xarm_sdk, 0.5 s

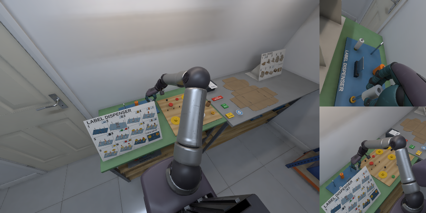R 617 -45 130, 0 0 -100, 40 92 0, 14, tips 16 32 124, 24 62 126, 7 62 126, -10 42 56, -22 42 51. Base. Camera 16 124 764, 62 -25 -75, -37 -93 0
arm.set_servo_cartesian([616.8, -44.9, 129.5, -179.9, 0.0, 156.6])
arm.set_gripper_position(126)
arm.move_thumb(15.5, 32.5, 124.2)
arm.move_index(23.7, 61.5, 125.5)
arm.move_middle(6.6, 61.9, 125.6)
arm.move_ring(-10.4, 42.2, 55.9)
arm.move_little(-21.9, 41.5, 50.7)
base.move(0.0, 0.0, 0.0)

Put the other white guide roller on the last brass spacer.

arm.set_servo_cartesian([618.1, -40.0, 128.4, -180.2, 0.0, 157.9])
arm.set_gripper_position(3)
arm.move_thumb(16.5, 45.9, 120.2)
arm.move_index(22.6, 55.0, 123.7)
arm.move_middle(6.3, 54.2, 122.7)
arm.move_ring(-10.6, 42.4, 55.7)
arm.move_little(-21.5, 41.5, 50.7)
